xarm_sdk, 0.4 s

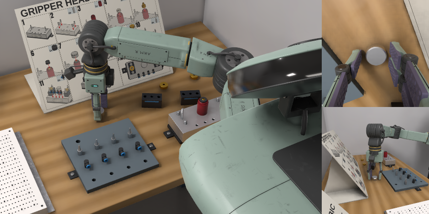R 780 97 25, 0 0 -100, 87 -49 0, 44. Base. Camera -271 483 1070, 64 -36 -68, -47 -88 3
arm.set_servo_cartesian([780.2, 97.2, 25.1, -179.8, -0.2, 61.0])
arm.set_gripper_position(309)
base.move(0.0, 0.0, 0.0)

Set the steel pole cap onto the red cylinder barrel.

arm.set_servo_cartesian([780.9, 97.8, 22.0, -179.9, -0.3, 61.0])
arm.set_gripper_position(25)
base.move(0.0, 0.1, 0.0)
